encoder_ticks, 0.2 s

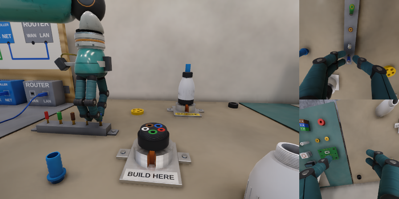R joints 105 87 -61 107 108 -103 -35, 449 -309 1060, 0 -1 -100, 13 99 -1, 83, tips 0 -51 145, 12 49 147, -12 50 147. L joints 91 60 -62 104 -92 94 64, 487 167 903, -1 0 -100, 100 0 -1, 15, tips 0 17 146, 12 -16 146, -12 -16 146. Torso joints 430. Base. Head 6 14. Camera 196 9 1015, 96 9 -25, 10 -100 0
3239,3035,1357,3261,3275,873,1652,83,0,-51,145,12,49,147,-12,50,147,3085,2727,1347,3236,1005,3120,2778,15,0,17,146,12,-16,146,-12,-16,146,430,0,0,2048,2111,2211

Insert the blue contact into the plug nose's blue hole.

3239,3035,1357,3261,3275,873,1652,83,0,-51,145,12,50,147,-12,50,147,3085,2728,1347,3236,1005,3120,2778,9,0,12,145,12,-18,145,-12,-11,144,430,0,0,2048,2112,2211
